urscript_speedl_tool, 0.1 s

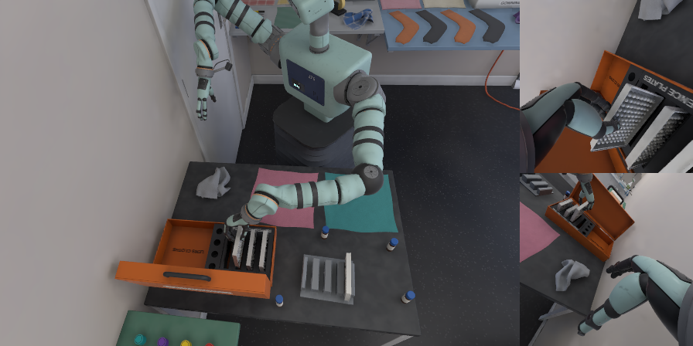R -248 736 848, 0 100 0, -32 0 -95, 81, tips 13 -10 103, 18 89 104, 3 90 105. L -139 872 391, -4 94 -35, 98 -2 -17, 9, tips 14 -28 104, 18 -50 105, 4 -49 105. Base. Camera 1010, -6 80 59, 100 8 0

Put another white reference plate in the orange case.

speedl(in_tool([0.000, 0.000, 0.000, 0.00, 0.00, 0.00]), a=5) # right
rq_move(0) # right
set_thumb([0.000, 0.000, 0.000]) # right
set_index([0.000, 0.000, 0.000]) # right
set_middle([0.000, 0.000, 0.000]) # right
speedl(in_tool([0.012, -0.001, 0.030, 0.00, 0.00, 0.00]), a=5) # left
rq_move(255) # left
set_thumb([0.000, 0.000, 0.000]) # left
set_index([0.000, 0.000, 0.000]) # left
set_middle([0.000, 0.000, 0.000]) # left
set_base([0.000, 0.000, 0.00])
